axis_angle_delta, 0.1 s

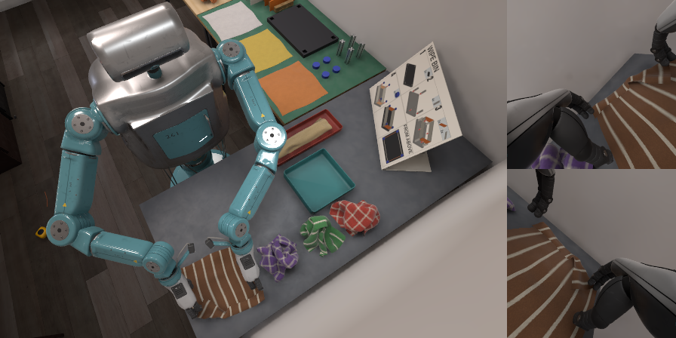R 617 -236 799, 6 0 -100, 99 -10 5, 56, tips 15 12 125, 21 83 126, 4 83 126. L 648 -42 823, 2 0 -100, -100 9 -1, 72, tips 15 -3 125, 21 -90 126, 4 -90 125. Base. Camera 757 -40 1781, -40 19 -90, 51 86 -5

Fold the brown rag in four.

right position: 0.0 -0.4 -0.7; rotation: -0.31 0.71 -0.63 0.1; gripper: 4.9; thumb: 0.0 0.3 0.0; index: 0.0 -0.5 0.0; middle: 0.0 -0.5 0.0
left position: 0.6 -0.6 -1.5; rotation: 0.03 -0.05 -1.00 0.4; gripper: 7.2; thumb: 0.0 0.0 0.0; index: 0.0 0.0 0.0; middle: 0.0 0.0 0.0
base: 0.0 0.0 0.0
